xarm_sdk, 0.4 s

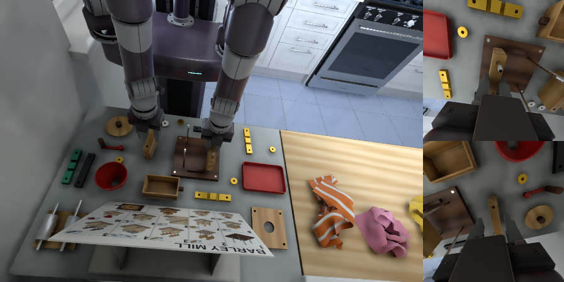R 280 -56 106, 1 0 -100, -12 -99 0, 46. L 290 160 98, 0 0 -100, 0 -100 0, 21. Base. Camera 684 82 716, -56 10 -83, -5 99 15
right.set_servo_cartesian([280.0, -55.6, 105.7, -179.7, -0.3, -6.8])
right.set_gripper_position(416)
left.set_servo_cartesian([289.8, 160.5, 97.9, 179.8, 0.0, -0.1])
left.set_gripper_position(194)
base.move(0.0, 0.0, 0.0)

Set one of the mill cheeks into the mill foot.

right.set_servo_cartesian([279.5, -55.4, 105.8, -179.8, -0.3, -6.8])
left.set_servo_cartesian([289.4, 161.1, 77.6, 179.9, -0.2, 0.0])
left.set_gripper_position(0)
